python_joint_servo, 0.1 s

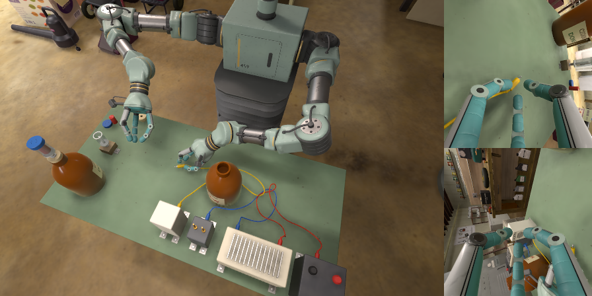R joints 116 74 -118 133 47 -51 -66, 543 -291 215, 86 24 -44, -50 37 -78, 23, tips 0 -20 147, 17 10 146, -17 10 146. L joints 90 9 -113 105 44 -42 -98, 499 -165 37, 38 -65 -65, 33 -56 76, 24, tips 0 20 147, 17 -10 147, -17 -10 146. Torso joints 246. Base. Camera 828 139 850, -47 -20 -86, -34 94 -3
right.servo_j([2.025, 1.296, -2.064, 2.317, 0.826, -0.882, -1.160])
right.gripper.move(0.023)
right.move_thumb(0.000, -0.020, 0.147)
right.move_index(0.017, 0.010, 0.146)
right.move_middle(-0.017, 0.010, 0.146)
left.servo_j([1.578, 0.161, -1.978, 1.831, 0.763, -0.734, -1.708])
left.gripper.move(0.024)
left.move_thumb(0.000, 0.020, 0.147)
left.move_index(0.017, -0.010, 0.147)
left.move_middle(-0.017, -0.010, 0.146)
torso.move(0.246)
base.move(0.000, 0.000, 0.000)

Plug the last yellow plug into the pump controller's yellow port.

right.move_index(0.016, 0.010, 0.146)
right.move_middle(-0.016, 0.010, 0.146)
left.servo_j([1.565, 0.140, -2.001, 1.770, 0.750, -0.652, -1.771])
left.move_middle(-0.018, -0.011, 0.147)
